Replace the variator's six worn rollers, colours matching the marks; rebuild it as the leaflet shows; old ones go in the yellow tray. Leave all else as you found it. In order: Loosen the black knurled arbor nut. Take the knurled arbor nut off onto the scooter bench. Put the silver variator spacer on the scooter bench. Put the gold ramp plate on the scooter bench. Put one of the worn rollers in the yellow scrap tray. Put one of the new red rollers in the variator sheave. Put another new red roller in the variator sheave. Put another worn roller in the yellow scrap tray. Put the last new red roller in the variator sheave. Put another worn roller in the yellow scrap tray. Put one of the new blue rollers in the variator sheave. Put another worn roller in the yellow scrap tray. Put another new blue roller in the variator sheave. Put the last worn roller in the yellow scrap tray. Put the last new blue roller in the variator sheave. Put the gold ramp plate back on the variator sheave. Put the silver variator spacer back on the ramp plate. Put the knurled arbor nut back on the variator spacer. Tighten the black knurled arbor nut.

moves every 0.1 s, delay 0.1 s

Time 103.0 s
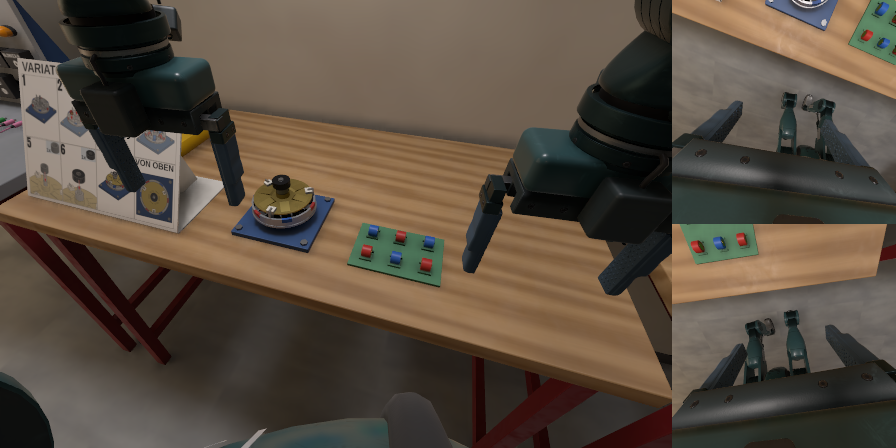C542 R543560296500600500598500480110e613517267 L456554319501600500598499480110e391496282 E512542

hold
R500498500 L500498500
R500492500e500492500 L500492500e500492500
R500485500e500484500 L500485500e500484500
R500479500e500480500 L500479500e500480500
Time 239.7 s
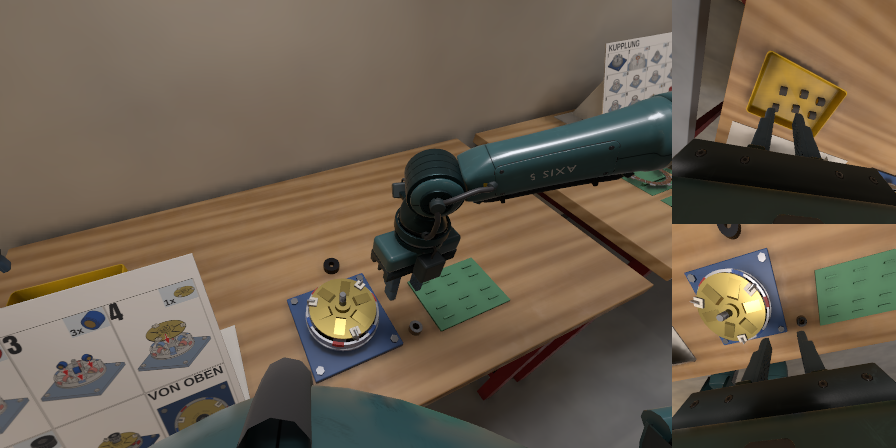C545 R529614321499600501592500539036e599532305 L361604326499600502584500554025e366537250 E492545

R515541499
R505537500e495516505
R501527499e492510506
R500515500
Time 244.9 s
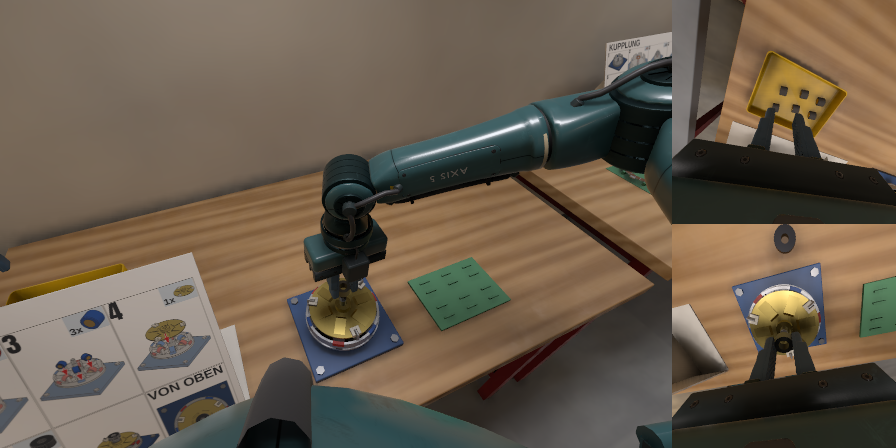C545 R500616323497600499592503539023e574537317 L361604326499600502584500554025e366537250 E492545

R500507499499500503500
R500507500
R500507500
hold
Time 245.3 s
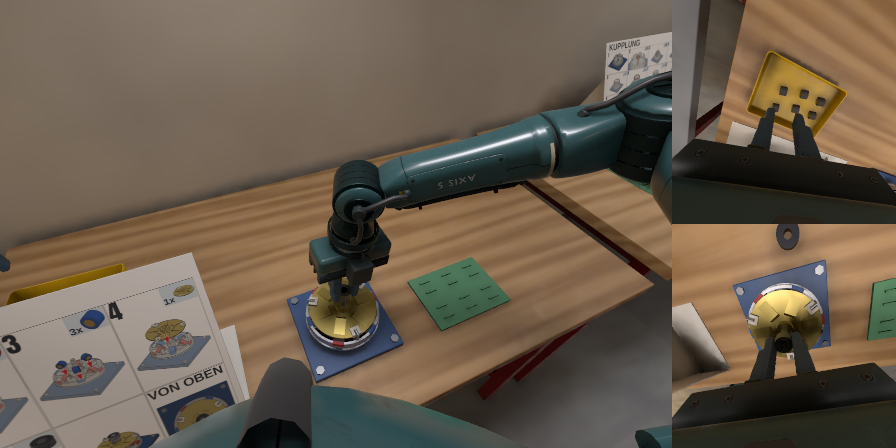C545 R500618323493600498592507539023e575539317 L361604326499600502584500554025e366537250 E492545

hold
R501500500
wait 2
R502502501
R503505501e500499500
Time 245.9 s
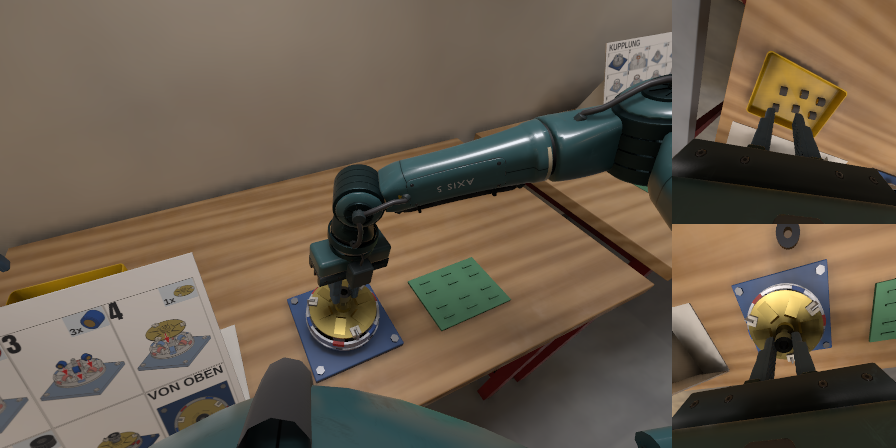C545 R500619323493600498592507539023e575540317 L361604326499600502584500554025e366537250 E492545

R503507501
R503508501500500498500
R502508500501500496500
R501508500503500494500
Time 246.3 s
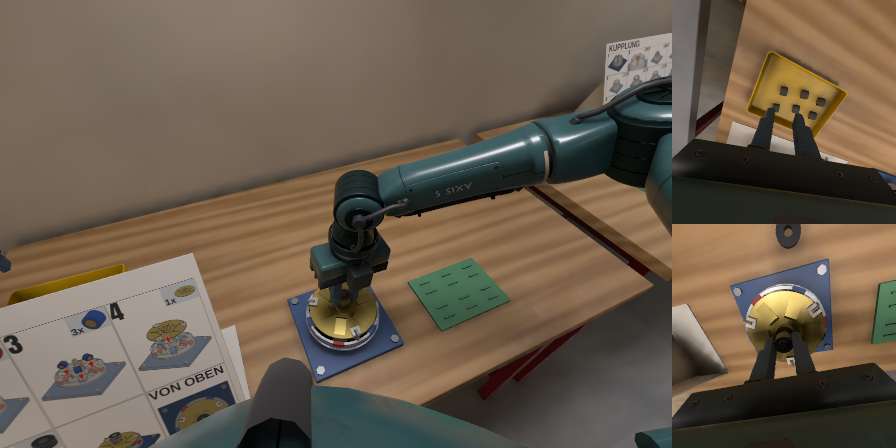C545 R500622323493600498592507539023e574540317 L361604326499600502584500554025e366537250 E492545

R501507500502500495500
R501506500
hold
hold
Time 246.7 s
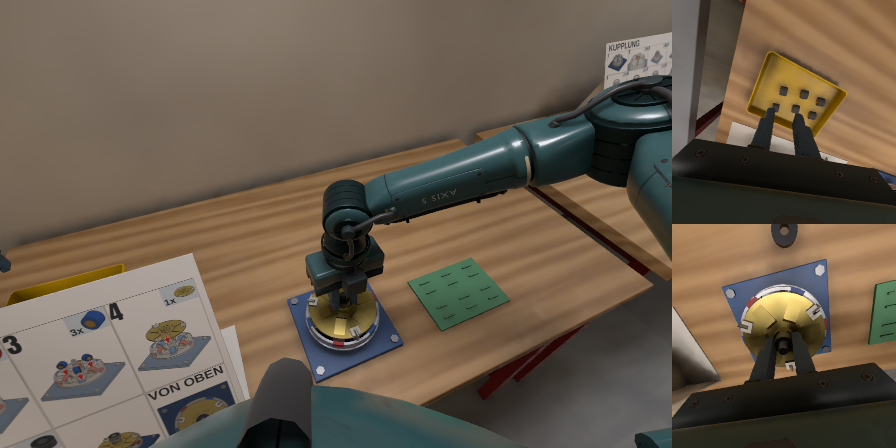C545 R500625323499600500592501539023e570541318 L361604326499600502584500554025e366537250 E492545

R501501500500500499515
hold
hold
hold
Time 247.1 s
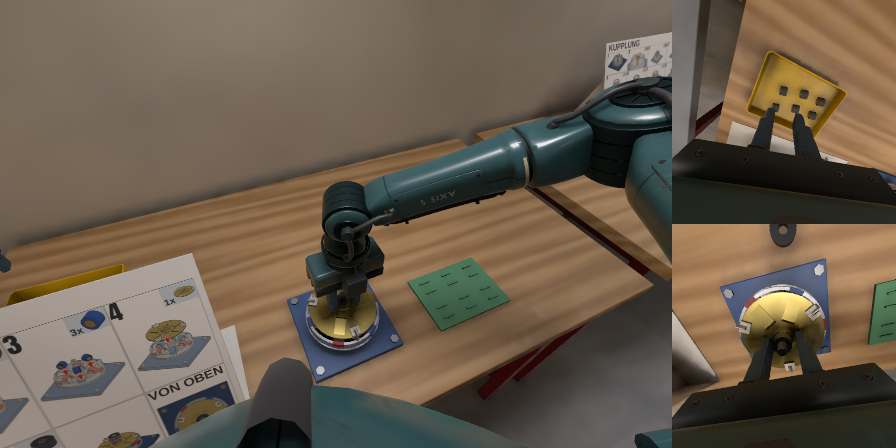C545 R500625323500600500592500539038e570541318 L361604326499600502584500554025e366537250 E492545

R499499500
R499493500
R500484500
R500475500
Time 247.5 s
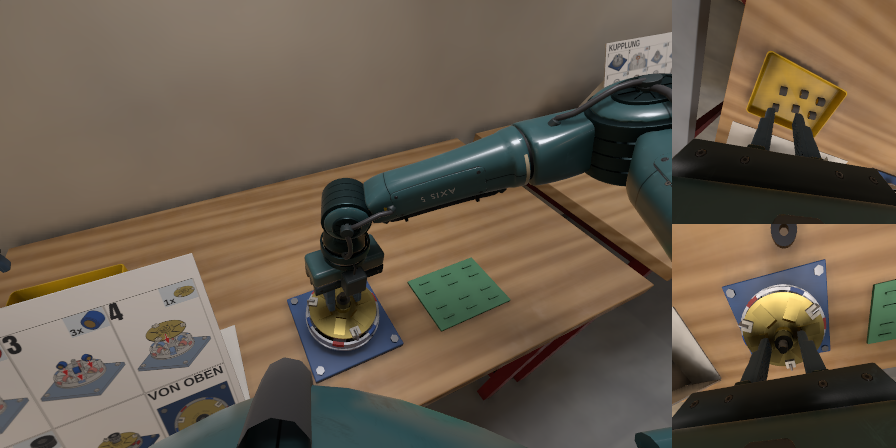C545 R500622323500600500592500539038e570539318 L361604326499600502584500554025e366537250 E492545

R499469502
R498475509500502500500
R497486519500503500500
R495495532500505500500
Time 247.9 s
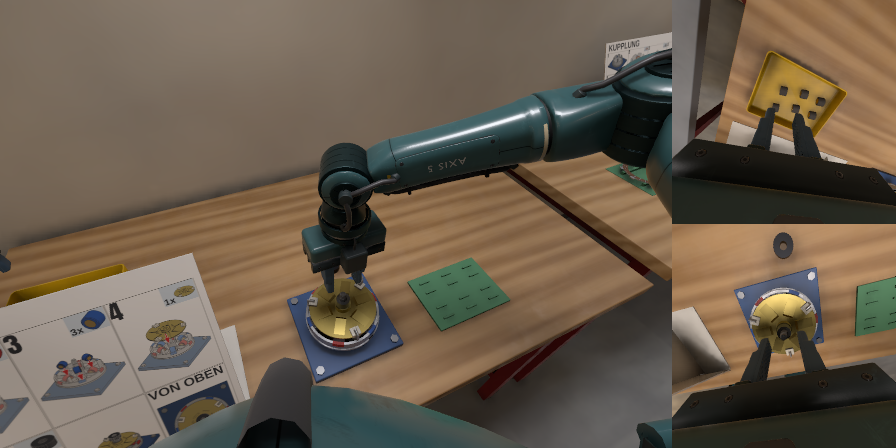C545 R499611327500600500593500537038e571534318 L361604326499600502584500554025e366537250 E492545

R492499542500507500512
R491503547500508500500
R492508547500508500500
R493519540501507500500e478513503
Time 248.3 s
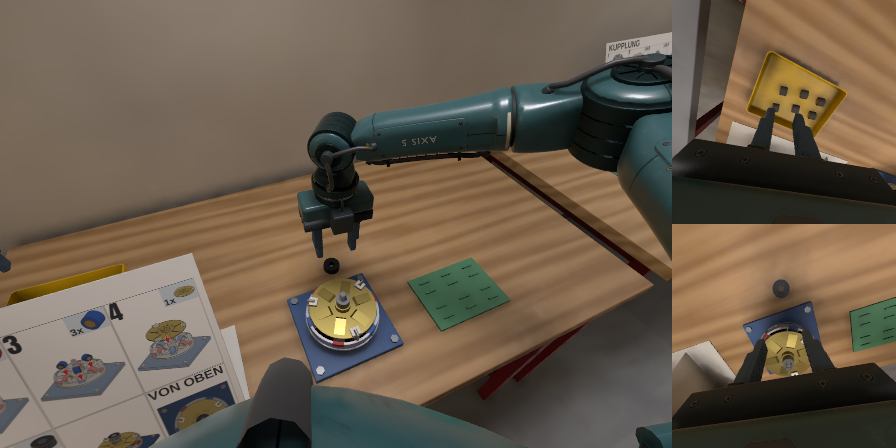C545 R496612347500600499597500526050e564538319 L361604326499600502584500554025e366537250 E492545

R494531531501505500500e477518502 Le500500500
R497539519501503500500
R499540507
R500532501
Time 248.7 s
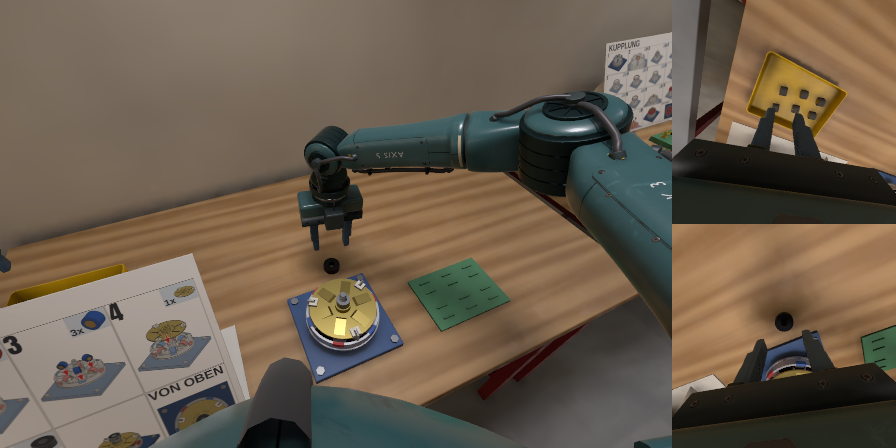C545 R494628356500600500598500520050e556548320 L361604326499600502584500554025e366537250 E492545

R500521500
R500510500
hold
R500500500
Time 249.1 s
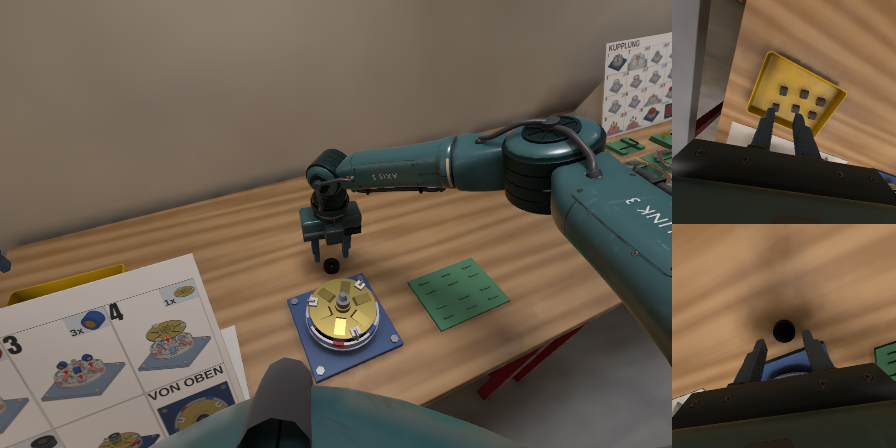C545 R494633356500600500598500521050e554551319 L361604326499600502584500554025e366537250 E492545

hold
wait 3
R500505500
R500511500500501500500
R500516500
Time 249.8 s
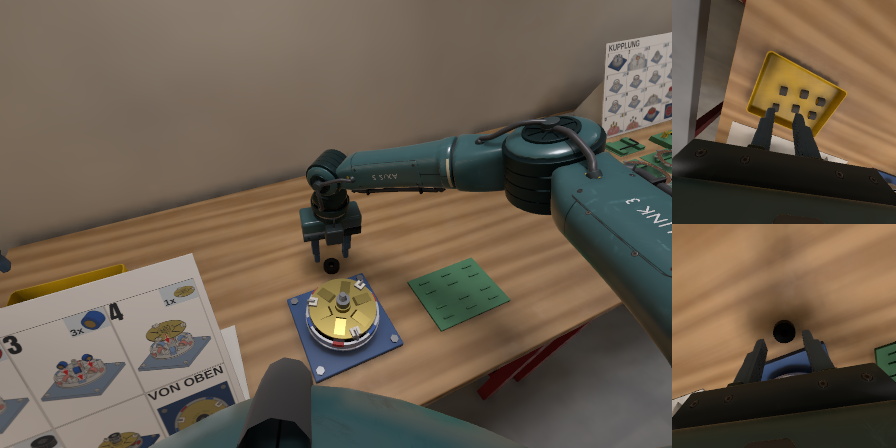C545 R494635356500600500598500520050e554552319 L361604326499600502584500554025e366537250 E492545

R500519500
R500517500
R500512500
R500506500
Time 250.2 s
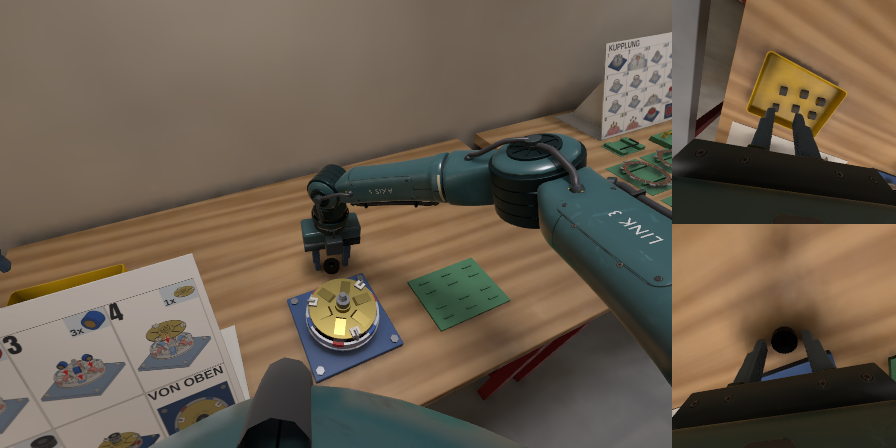C545 R494642356500600500598500520050e552557318 L361604326499600502584500554025e366537250 E492545

hold
R500500500
hold
R500500500500500500460
R501500500500500500460
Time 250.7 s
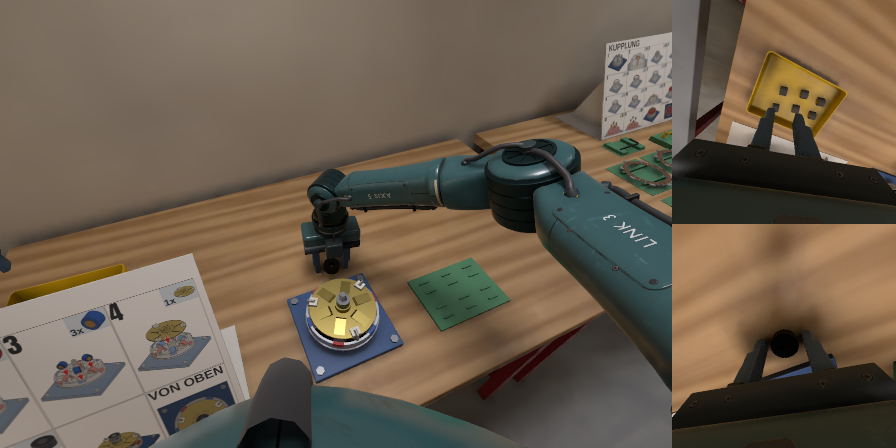C545 R494643356500600500598500520048e552557318 L361604326499600502584500554025e366537250 E492545

R501500500500500500460
R500500500500500500461
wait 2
R500499500
R500492500
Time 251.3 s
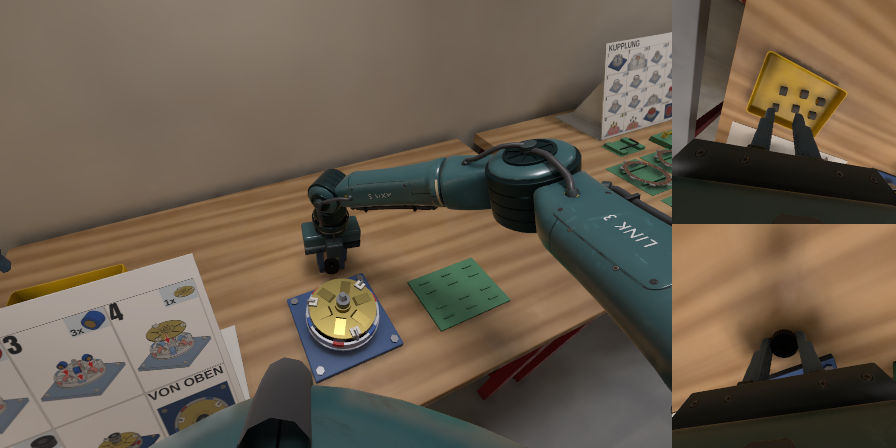C545 R494643356500600500598500520034e552557318 L361604326499600502584500554025e366537250 E492545

R500483500
R500471501
R500462500
R500455496499497500500
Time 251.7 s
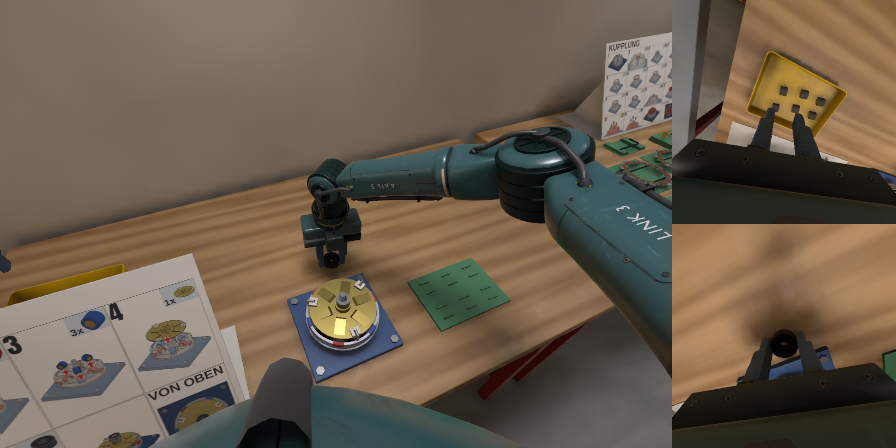C545 R494636356499600501598500520034e554552319 L361604326499600502584500554025e366537250 E492545

R501454491499492500500
R503461481500484500500
R505471472500476500500
R506483466499470500500e519483497
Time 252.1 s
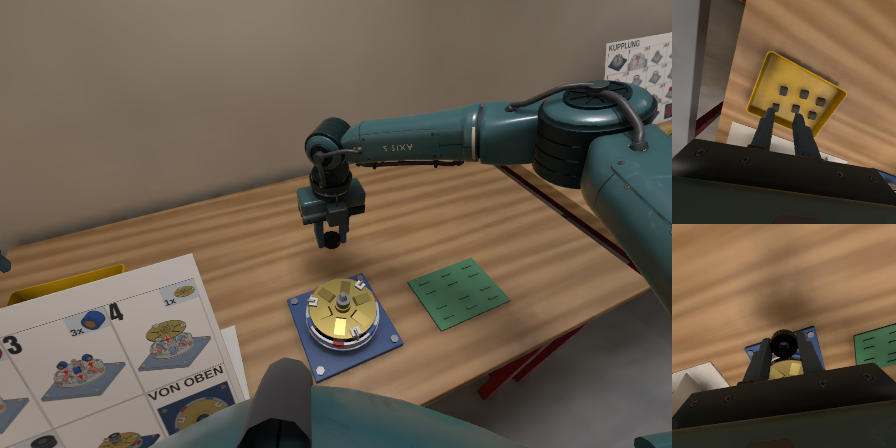C545 R495617352499600501594501533034e561541320 L361604326499600502584500554025e366537250 E492545

R506493463499468500500
R507499461500467499500
R507501463500467500500
R505502467499471500500
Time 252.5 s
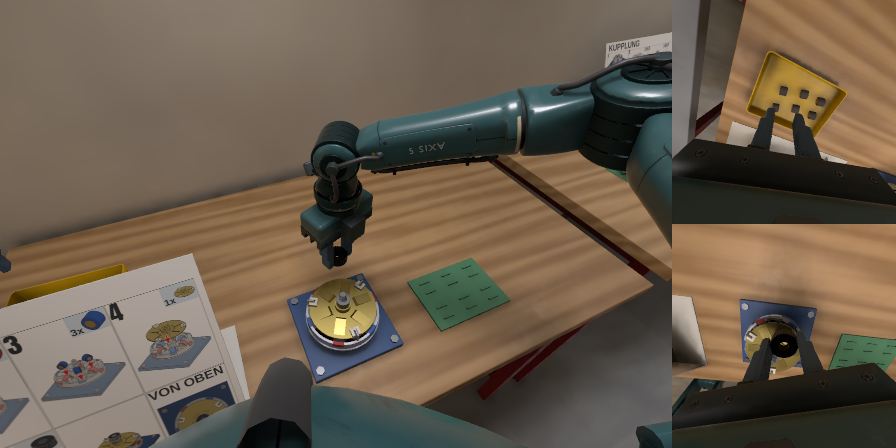C545 R498612336499600501568500573034e569536318 L361604326499600502584500554025e366537250 E492545

R504503473499477500500
R503507483500485500500
R502511491500493500500
R501508497
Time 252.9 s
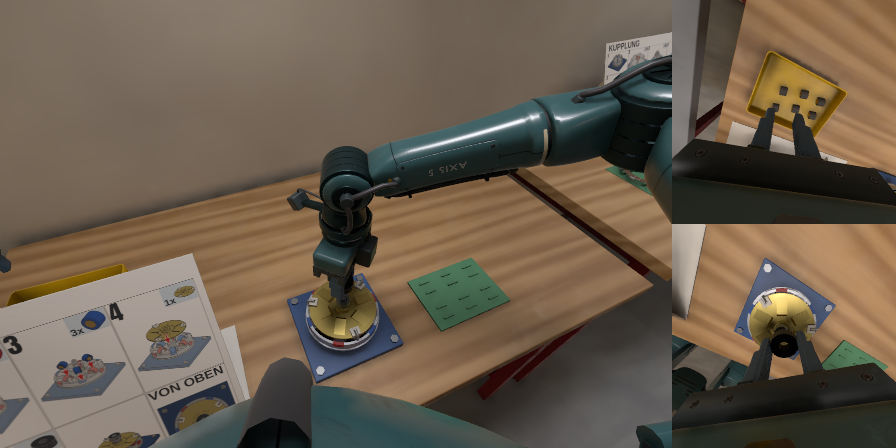C545 R500615324499600501537500593034e572537318 L361604326499600502584500554025e366537250 E492545

hold
R499500500
hold
R500500500
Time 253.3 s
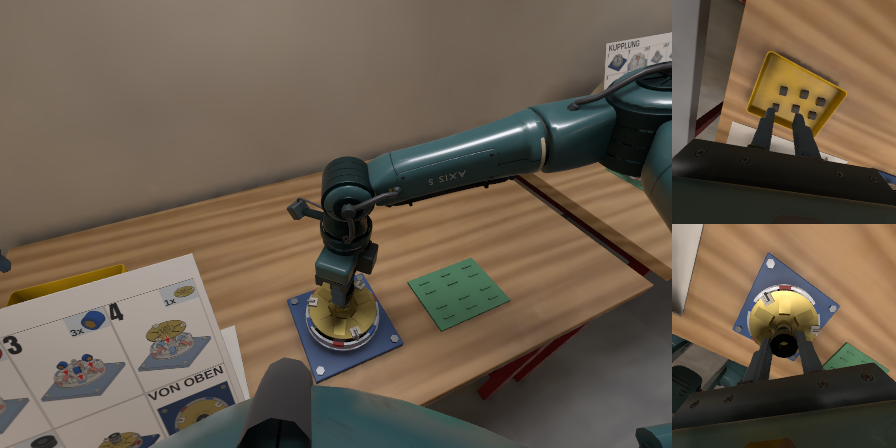C545 R500616323499600500537500593034e572537318 L361604326499600502584500554025e366537250 E492545

hold
hold
R500504500
R500509501499500500500
R500510501
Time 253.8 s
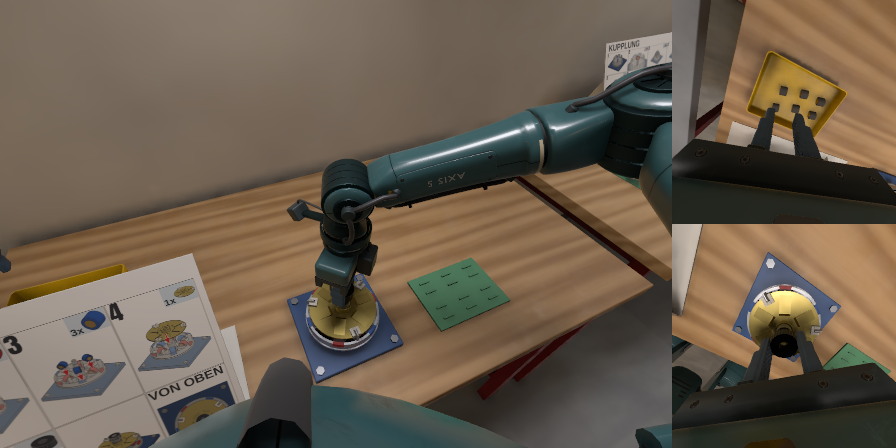C545 R500617323499600500537500593034e572538318 L361604326499600502584500554025e366537250 E492545

R500509500
R500505500
hold
hold
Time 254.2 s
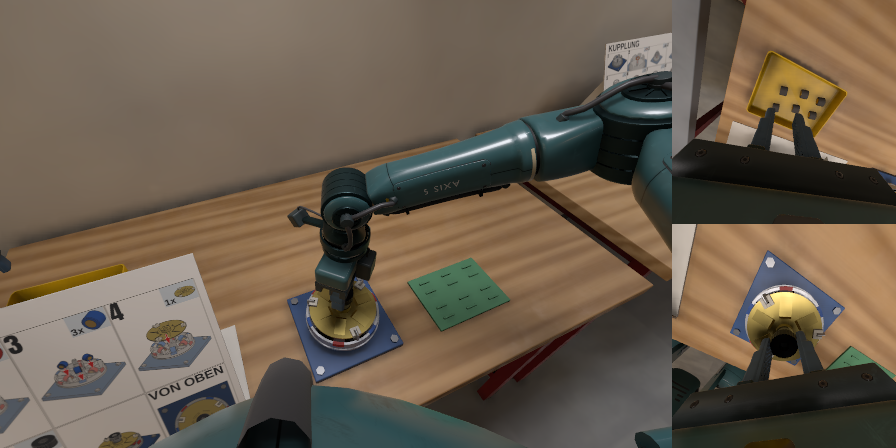C545 R500620323499600500537501593034e571540318 L361604326499600502584500554025e366537250 E492545

R500501501500524500500
R500501501500548499500e500501500
R500501501500555499500 Le500500500
R500501500500556500500
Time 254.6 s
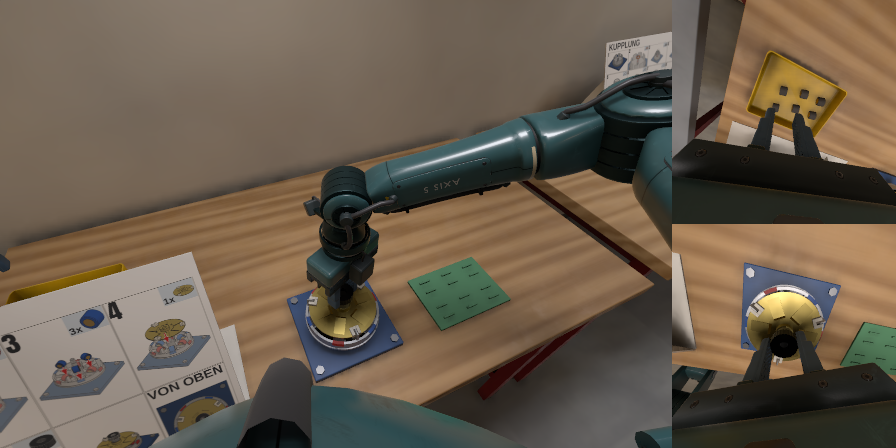C545 R500619323500600500581501559034e571539318 L361604326499600502584500554025e366537250 E492545

R500501500500557500500
R500501500499557499500
R500501500500557500500e499501500
R500501500500556499500
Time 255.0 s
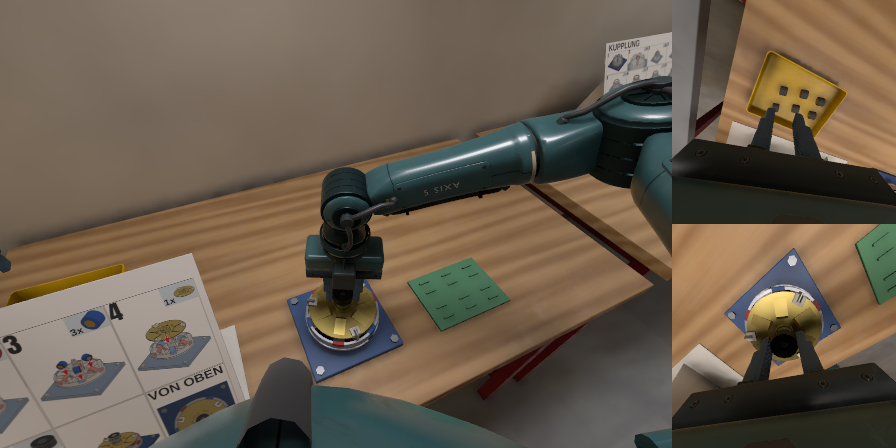C545 R500620323499600500597501475034e572541318 L361604326499600502584500554025e366537250 E492545

R500501500499556499500
R500501500500557500500
R500501500500556500500e499501501
R500501501499556500500
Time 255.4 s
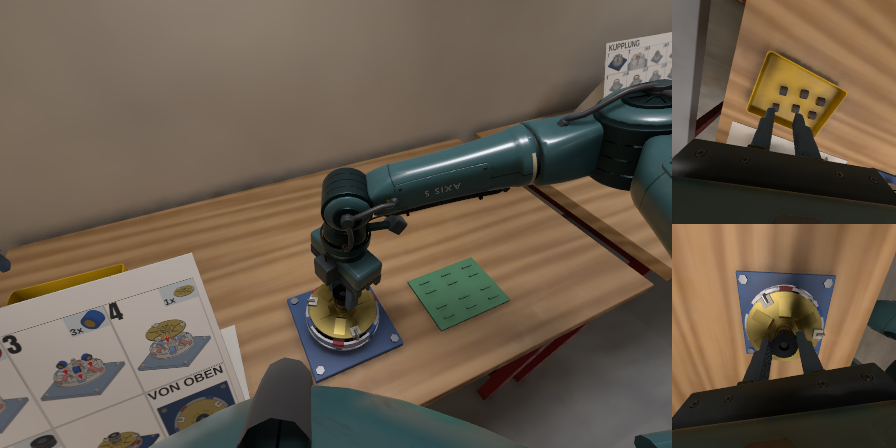C545 R500620323499600500544500410034e572542318 L361604326499600502584500554025e366537250 E492545

R499501501499556500500
R499501501499557500500
R499501501499557500500e500502500
R499501501499556500500
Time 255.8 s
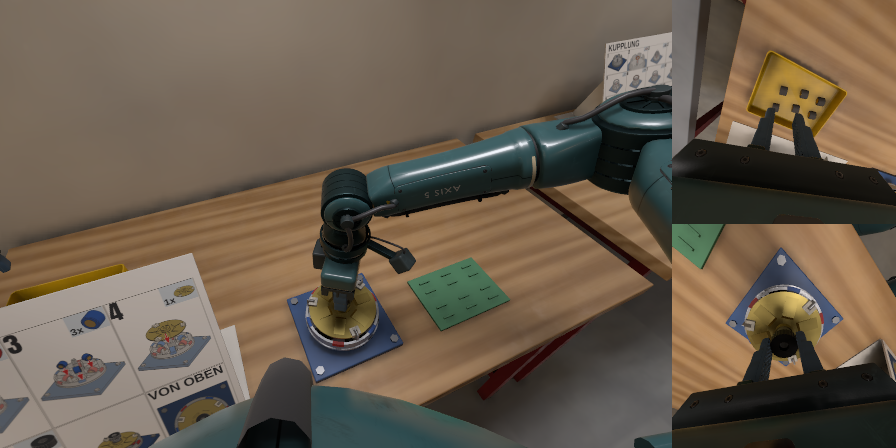C545 R500620323499600500470500405034e572543318 L361604326499600502584500554025e366537250 E492545

R499501501499556500500
R500501501499557500500e500501500
R500501501500557500500
R500501501500557500500
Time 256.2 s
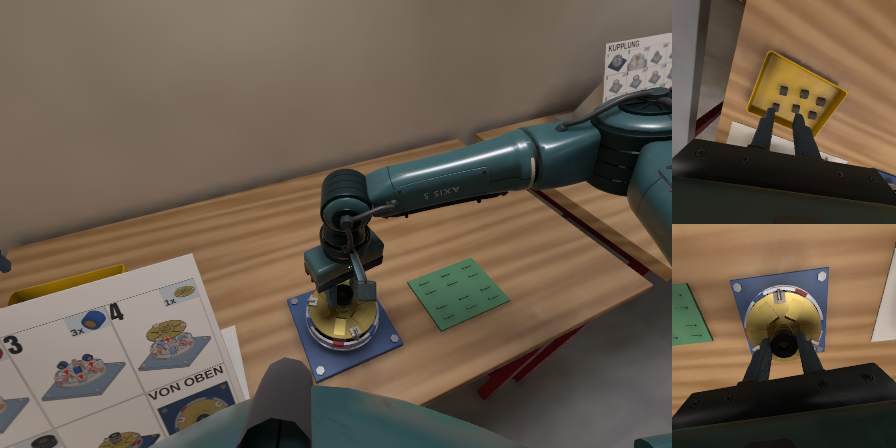C545 R500620323500600500404500471034e572543318 L361604326499600502584500554025e366537250 E492545

R500501501500556500500
R500501501500556500500
R500501501500556500500e499502500
R500501501500556500500
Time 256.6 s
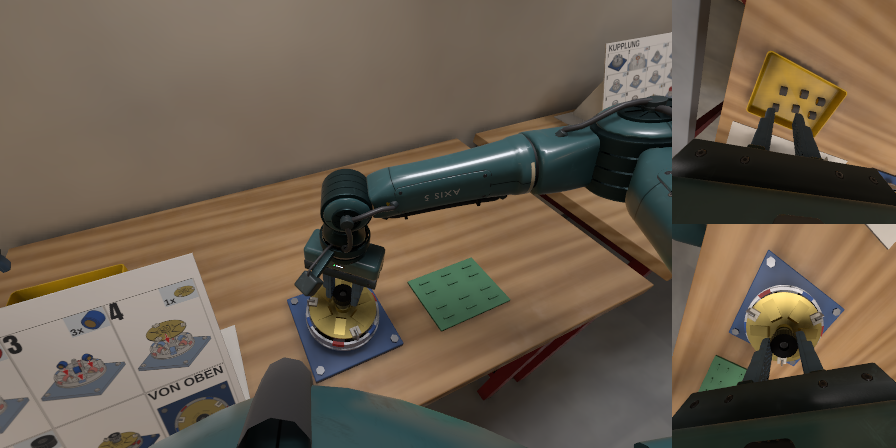C545 R500620323500600500416500554034e573545318 L361604326499600502584500554025e366537250 E492545

R500501501499556500500
R500501501499553500500
R500501501500533500500
R500501501500511500500
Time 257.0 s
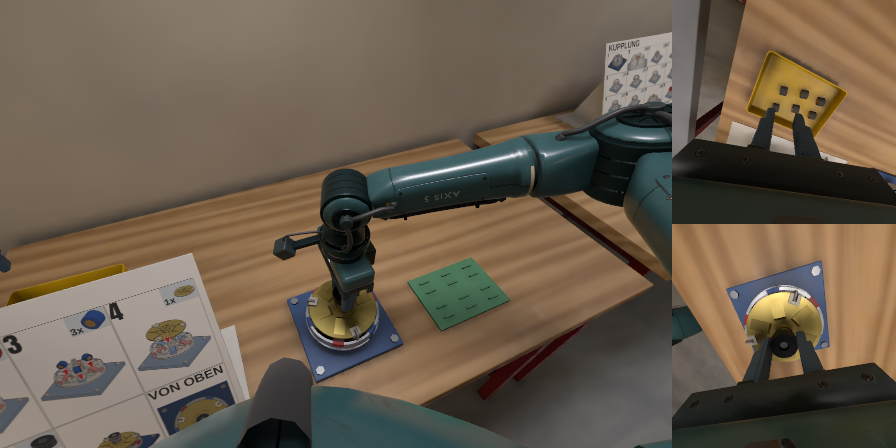C545 R500620323499600500471500596034e573547317 L361604326499600502584500554025e366537250 E492545

hold
hold
R500501501499500500510
R500501501499500500509
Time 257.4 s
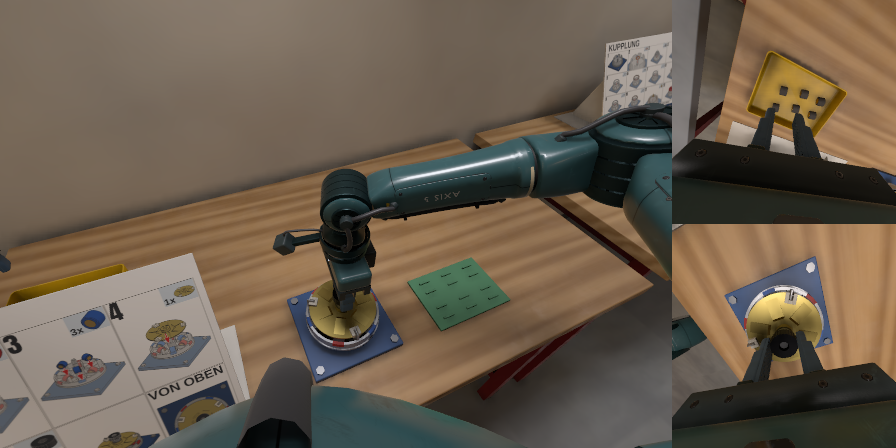C545 R500620324499600500473500596040e573547317 L361604326499600502584500554025e366537250 E492545

hold
hold
R500500500500487500500
R500500500500463500500e498493501
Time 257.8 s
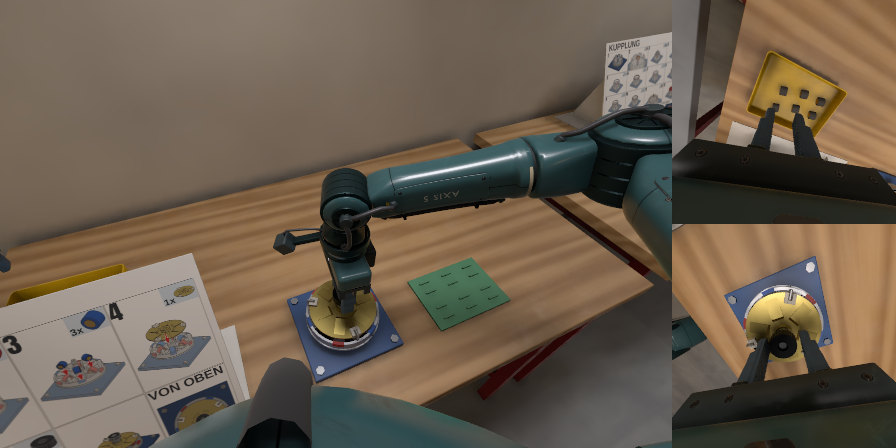C545 R500621324499600499470501596043e573547317 L361604326499600502584500554025e366537250 E492545

R500500500501447500500
R500500500501444500500
R500500500500443500500
R500500500500443501500
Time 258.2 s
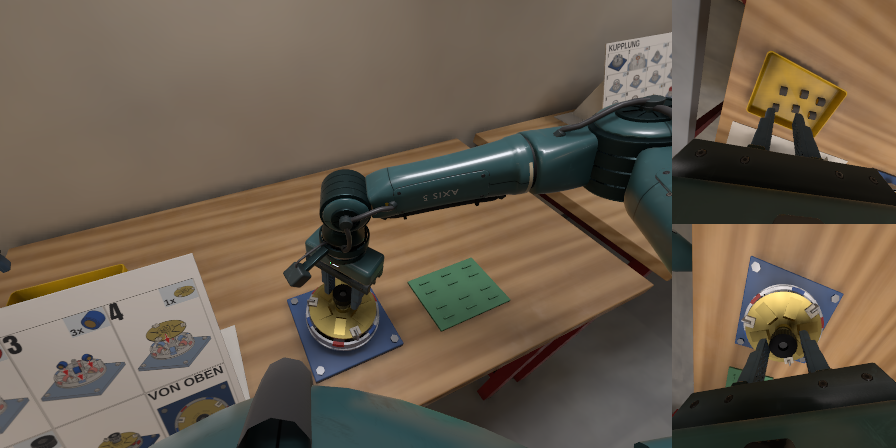C545 R500621324500600500407500537043e572545318 L361604326499600502584500554025e366537250 E492545

R500500500500443501500
R500500500500443500500
R500500500500443500500e497493501
R500500500500443500500
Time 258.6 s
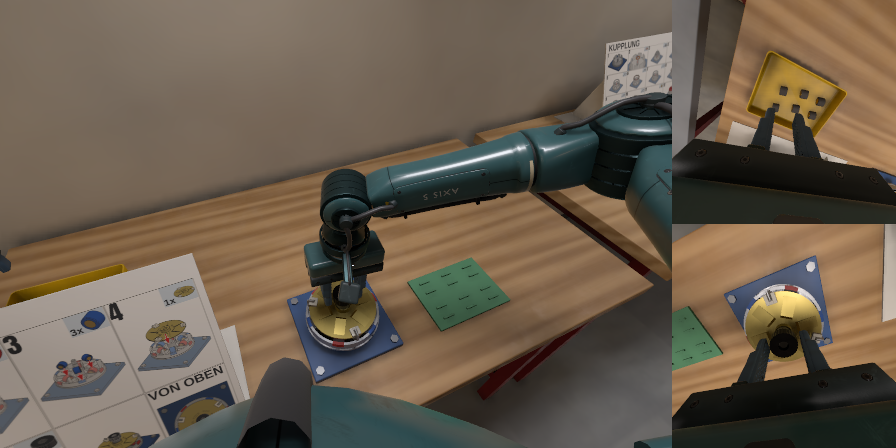C545 R500621323500600500407500462043e572545318 L361604326499600502584500554025e366537250 E492545

R500499500500442500500
R500500500500443501500
R500500500500443501500
R501500500500443500500
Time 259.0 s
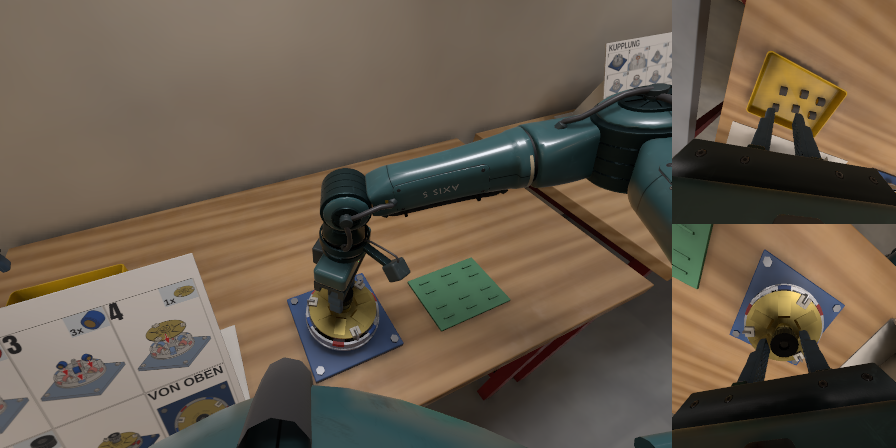C545 R500620324499600500470499404043e572543318 L361604326499600502584500554025e366537250 E492545

R500500500500443500500
R500500500500443500500e499496501
R500500500500443501500
R500500500500443501500
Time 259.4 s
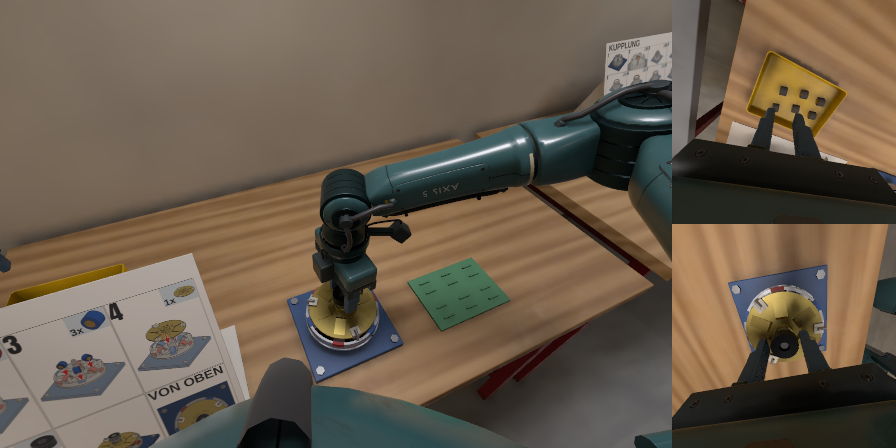C545 R500621323500600500564500423043e572541318 L361604326499600502584500554025e366537250 E492545

R500500500500443500500
R500500500500443500500
R500500500500443500500e500497500
R500500500500443501500
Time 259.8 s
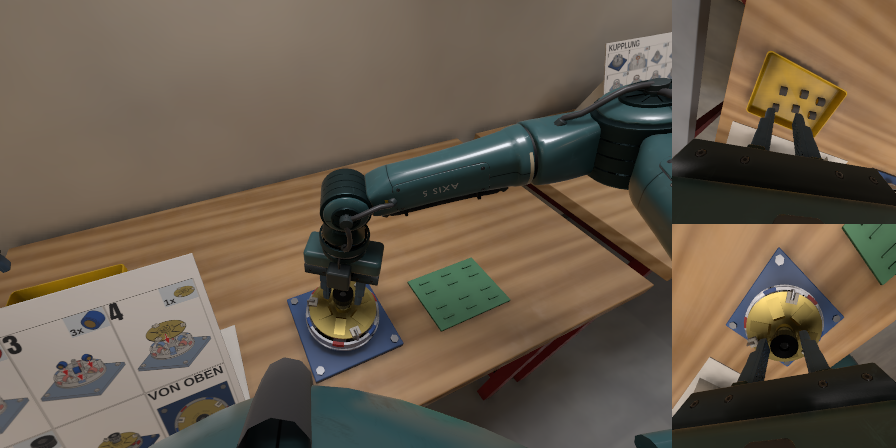C545 R500621323500600500599500489043e571541318 L361604326499600502584500554025e366537250 E492545

R500500500500443501500
R500500500500443500500e498497501
R500500500500443500500
R500501500500443500500
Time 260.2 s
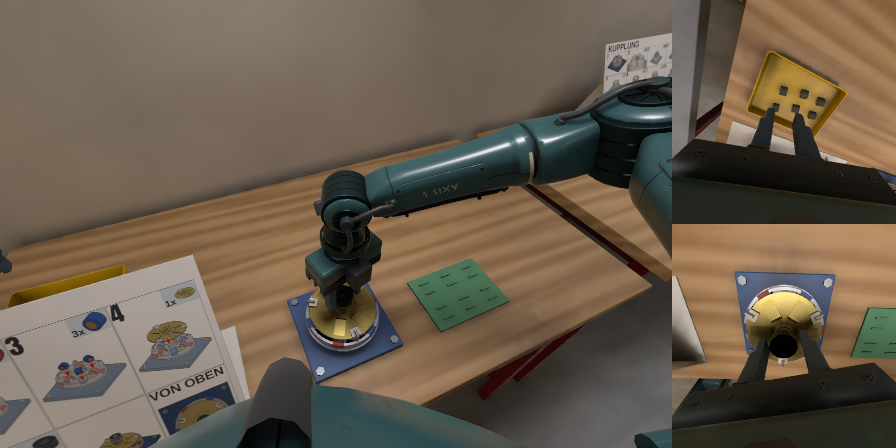C545 R500622324499600499564501577043e571541318 L361606326499600502584500554025e366537250 E492545

R500501500500456500460
R500499500500479500460
R500499500500495500460
hold
